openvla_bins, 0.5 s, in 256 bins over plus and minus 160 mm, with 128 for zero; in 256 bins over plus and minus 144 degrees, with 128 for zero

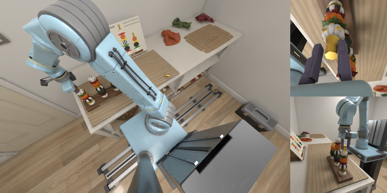R -408 -54 562, 0 46 89, -52 -76 39, 27. Camera 701, 0 -46 -89

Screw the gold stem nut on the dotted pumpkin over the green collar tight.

123 136 124 128 103 80 95
